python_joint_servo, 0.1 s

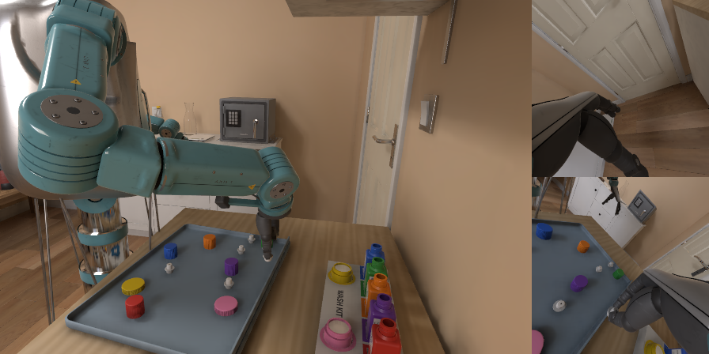R joints -10 61 -3 101 91 -57 -63, 345 -374 86, 0 0 -100, 48 88 0, 0, tips 15 34 124, 16 56 126, 6 44 71. L joints -25 52 -4 117 21 -45 35, 336 369 44, 0 0 -100, -100 0 0, 96, tips 15 12 123, 21 -106 124, 4 -106 125. Torso joints 381. Base. Camera 111 -915 419, 37 89 -28, 93 -38 2
right.servo_j([-0.171, 1.067, -0.061, 1.766, 1.590, -1.000, -1.095])
right.gripper.move(0.000)
right.move_thumb(0.015, 0.034, 0.124)
right.move_index(0.016, 0.056, 0.126)
right.move_middle(0.006, 0.044, 0.071)
left.servo_j([-0.431, 0.901, -0.073, 2.048, 0.367, -0.777, 0.608])
left.gripper.move(0.096)
left.move_thumb(0.015, 0.012, 0.123)
left.move_index(0.021, -0.106, 0.124)
left.move_middle(0.004, -0.106, 0.125)
torso.move(0.381)
base.move(0.000, 0.000, 0.000)

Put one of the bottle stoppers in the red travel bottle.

right.servo_j([-0.026, 1.104, -0.063, 1.548, 1.739, -1.197, -1.348])
right.move_thumb(0.016, 0.044, 0.121)
right.move_index(0.018, 0.045, 0.122)
right.move_middle(0.006, 0.044, 0.068)
left.servo_j([-0.432, 0.901, -0.072, 2.049, 0.367, -0.777, 0.608])
